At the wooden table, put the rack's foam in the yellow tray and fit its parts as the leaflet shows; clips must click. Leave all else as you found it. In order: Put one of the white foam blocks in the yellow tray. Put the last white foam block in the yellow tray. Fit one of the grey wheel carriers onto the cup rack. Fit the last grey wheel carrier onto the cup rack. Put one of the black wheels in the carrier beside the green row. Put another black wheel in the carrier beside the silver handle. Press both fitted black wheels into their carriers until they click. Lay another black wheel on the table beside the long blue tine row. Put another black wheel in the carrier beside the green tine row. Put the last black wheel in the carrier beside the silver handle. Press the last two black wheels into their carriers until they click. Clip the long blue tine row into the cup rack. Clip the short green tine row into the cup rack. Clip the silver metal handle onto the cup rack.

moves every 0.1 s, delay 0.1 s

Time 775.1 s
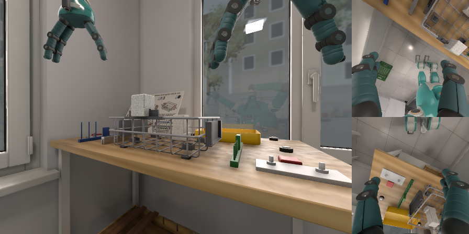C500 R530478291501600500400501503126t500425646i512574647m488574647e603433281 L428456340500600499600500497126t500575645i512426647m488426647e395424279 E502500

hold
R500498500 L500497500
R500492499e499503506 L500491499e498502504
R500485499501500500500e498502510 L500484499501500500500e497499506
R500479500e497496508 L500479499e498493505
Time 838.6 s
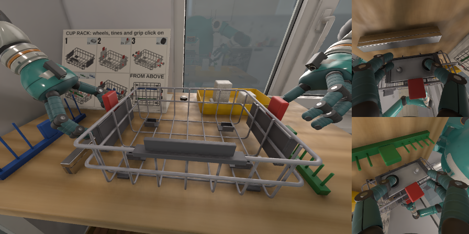C531 R558532307435565461504452413066t500460645i512544647m488543647e625501261 L451540315560580499521486597067t500541645i512456647m488456647e389467252 E484531

R485499499t500488502 L519501495t500510502
R490499499t500488501 L515501496t500511502
R495500499t500487501 L510501497t500510501
R501500499 L504501498t500509501
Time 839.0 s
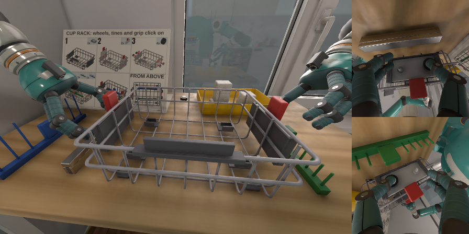C531 R558532307435565461505452413068t500458646i512544647m488543647e625501261 L451540315560580498521486597070t500544646i512456647m488456647e389467252 E484531

R507500499t500488500 L499500499t500507500
R510496499 L494495501
R511489498t500500499 L491488502t500502500
R508484499t500507500 L491484501t500495500
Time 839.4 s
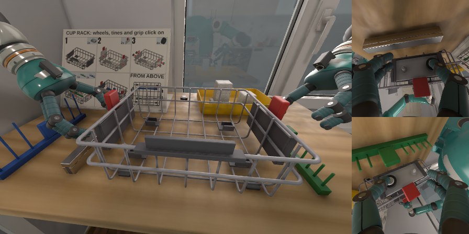C531 R561531306433562459509453412080t500446646i512544647m488543647e626501260 L450539314561579495526486596078t500552646i512456647m488456647e389468252 E484531

R505484499t500509500 L494484500t500493499
R502490500 L498490500
R501497500
hold
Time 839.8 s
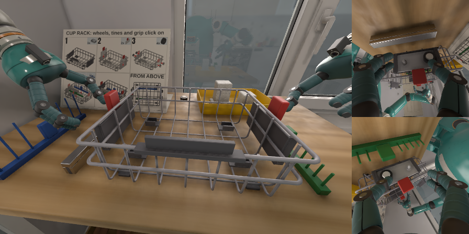C531 R564525306434562459510453412072t500454646i512544647m488543647e628498260 L447533315561579494527486595073t500546646i512456647m488456647e388465251 E484531

hold
hold
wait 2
R495494507496507496500t500506500i500492500m500492500 L501494498
R488487516492514492500t500510500i500488500m500488500 L503485496e497488497
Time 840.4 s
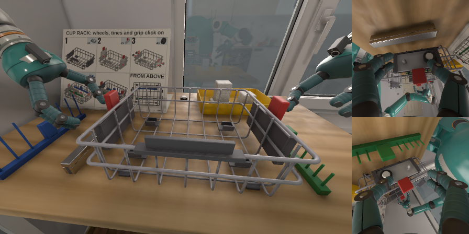C531 R563525306433562459509452413071t500455646i512544647m488543647e627498261 L447533315561579494527486595072t500545645i512456647m488456647e388464251 E484531

R481480525487523488500t500511500i500488500 L505473494e496480495
R475475533482530485500t500503499i500497499m500497499 L508465492e496477494
R472475537480534484500t500517496i500487497m500487497 L510456491
R471480539480535485500t500505499i500496499m500497499 L511452489
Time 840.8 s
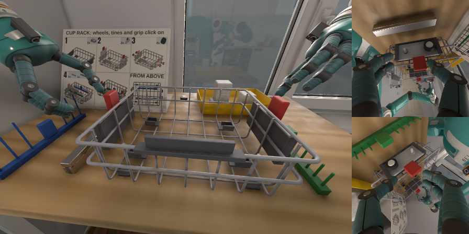C531 R554516318433568469468436430051t500464646i512533647m488533646e624490271 L450520312561579494527486595072t500545645i512456647m488456647e386454248 E484531

R470485541480536487500t500517496i500487498m500487498 L511450488
R468490542480538489500t500495502i500504502m500504502 L512450489
R468495542481538490500i500505501 L513452488
R468498542481538491500e475490525 L514453486
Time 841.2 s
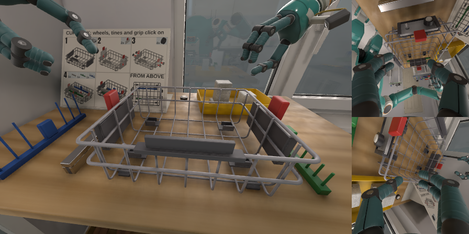C531 R543510334434573482432432473030t500476643i512524645m488524645e616486281 L454500308561579494527486595072t500545645i512456647m488456647e386446245 E484531

R467500542482539492500i500503500 L519457481
R468502542482539493500t500499500m500501500 L525464476e502478491
R470508540482539494500 L531475471e502480491
R471514537482540495500 L535485467e502483492
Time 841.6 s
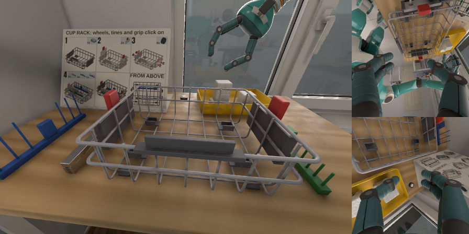C531 R529510353438579498425442533045t500468646i512531646m488531647e603482293 L463482300561579494527486595072t500545645i512456647m488456647e386436241 E484531

R473523534483540498500 L537494464
R475530531485541500500 L537498464
R478538528485541501500 L537500464
R480543526486541502500 L537500465
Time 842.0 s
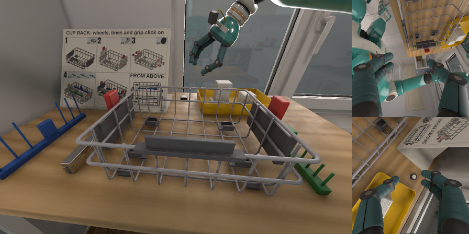C531 R517519369445583512459461582045t500468646i512531646m488531647e589483300 L479478284561579494527486595072t500545645i512456647m488456647e387430239 E484531

R481546524487541503500 L534500467
R482544522488540503500 L530500471e514485504
R486535518490532503500 L522500479
R490525512493522502500 L514500487
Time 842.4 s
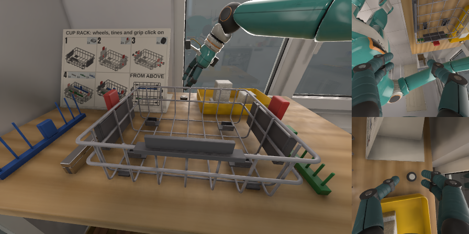C531 R509537380454585526516479597045t500468646i512531646m488531647e576489302 L493478270561579495527486595072t500545645i512456647m488456647e392424240 E484531

R496515506497511501500 L506501494
hold
L500500500
R500501499
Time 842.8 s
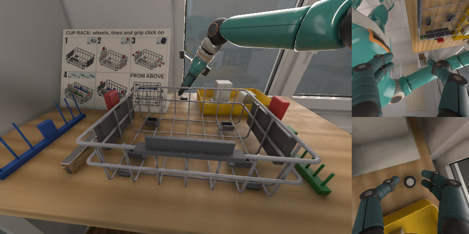C531 R506544384457585530536486592045t500468646i512531646m488531647e570491303 L497478267561579494527486595072t500545645i512456647m488456647e394422240 E484531

hold
hold
hold
R500506500499500500500
R501512500
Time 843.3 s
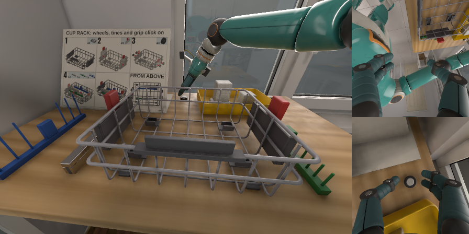C531 R506544384457585530536486592045t500468646i512531646m488531647e570491303 L497478267561579494527486595072t500545645i512456647m488456647e394422240 E484531

R501515500
R501515501
R500512501
R500508500
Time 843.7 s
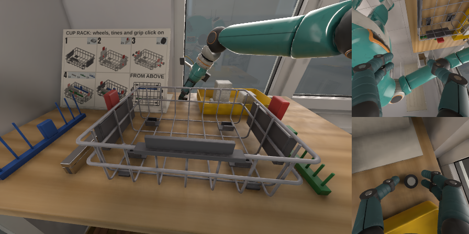C531 R506550384457586529536487592045t500468646i512531646m488531647e568494302 L497478267561579494527486595072t500545645i512456647m488456647e394422240 E484531

R501506500500501499500
hold
hold
hold
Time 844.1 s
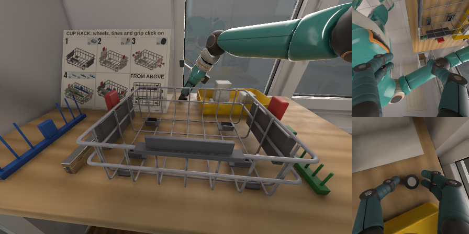C531 R506551384457586529536487592045t500469645i512531646m488531647e567494302 L497478267561579494527486595072t500545645i512456647m488456647e394422241 E484531

R501504500500500499500t500503500i500496500m500495499
R501502500t500509500i500490500
R501502501t500504500m500495500
Rt500504500i500495500m500496500
Rt500504500i500497500m500496500
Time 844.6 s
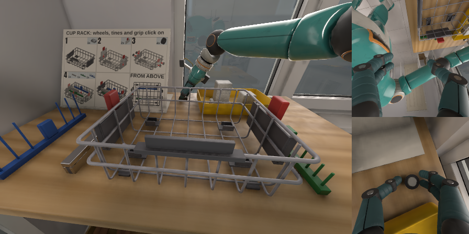C531 R506551384458586528536487592034t500474645i512524646m488527646e567494302 L497478267561579494527486595072t500545645i512456647m488456647e394422241 E484531

Rm500495500
hold
Rt500508498i500493498m500493498
Rt500520492i500483494m500484494
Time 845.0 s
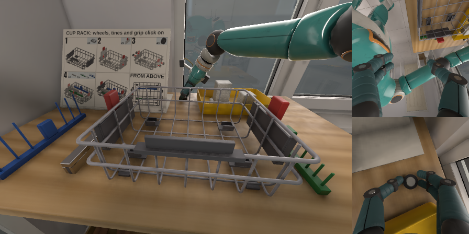C531 R506551384458586529536487592028t500477645i512521646m488523647e567494302 L497478267561579494527486595072t500545645i512456647m488456647e394422240 E484531

Rt500528486i500477491m500477491
Rt500522490i500486494m500480492
R500499500t500513496i500497500m500482495
R500491500t500503500i500507504m500485496
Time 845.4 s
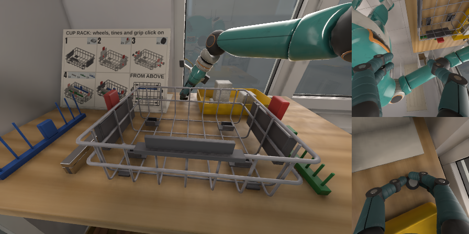C531 R506551384458586529536487592012t500485642i512502639m488526647e567494302 L497478267561579494527486595072t500545645i512456647m488456647e394422240 E484531

R500480499t500497502i500512506m500489498
R499468488501500501500t500497501i500512504m500491498e523488501
R497460474t500498501i500509503m500493499e535487498
R497456465m500495499
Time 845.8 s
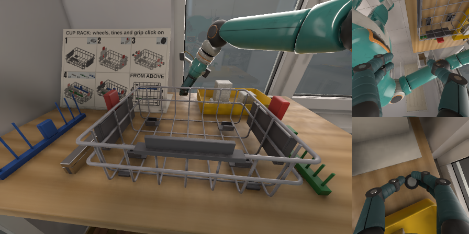C531 R506543382458586530536486592021t500480645i512511644m488524647e572491302 L497478267561579494527486595072t500545645i512456647m488456647e394422240 E484531

R494455461m500495499
R487457460t500503499
R477462462
R462472468499500500500
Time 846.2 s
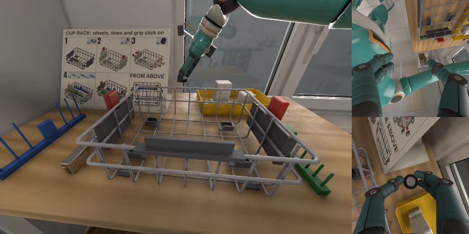C531 R502522363458585530537485592024t500478645i512516646m488523647e585484301 L497478267561579494527486595072t500545645i512456647m488456647e394422240 E484531

R450484475499501500500
R442495480t500502500e458496510
R440500485500501500500
R439501487
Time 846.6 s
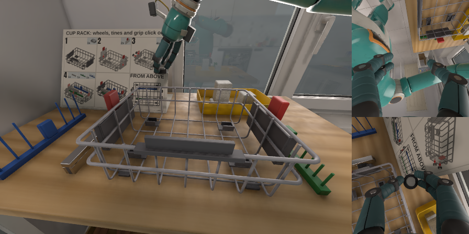C531 R483516354458586530537486592024t500478645i512516646m488523647e573482304 L497478267561579494527486595072t500545645i512456647m488456647e394422240 E484531

R439503487500501500500m500496499
R440504488t500502499
R441507488500502500500m500497499
R446517488t500501499i500501500e451500489
